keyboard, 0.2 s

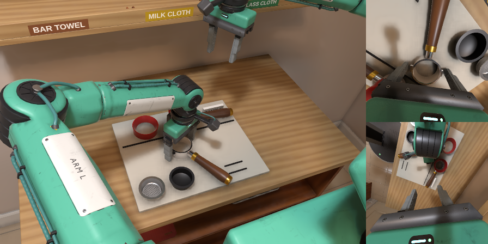R 134 446 663, -1 100 -3, -81 1 59, 55. L 50 728 578, 1 100 -3, -63 -1 -78, 99. Base. Camera 759, 6 73 68, 100 -8 0

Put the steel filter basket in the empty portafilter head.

L> r12
